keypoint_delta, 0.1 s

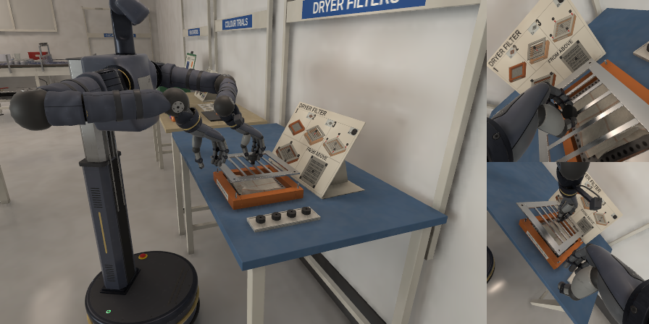R -105 346 905, 0 100 0, 77 0 64, 30, tips 15 24 124, 21 69 125, 4 69 125, -12 69 122, -28 72 109. L 36 413 1138, -1 100 0, -94 -1 -33, 22, tips 16 -30 124, 23 -67 125, 4 -66 125, -12 -62 121, -28 -63 109. Base. Camera 1388, 0 36 93, 100 0 0

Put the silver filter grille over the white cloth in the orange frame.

R499500500t500499500i500500500m500500500r500500500l500500500 L506502482516501503487501493t504464484i498525490m500513495r500500500 B500500500
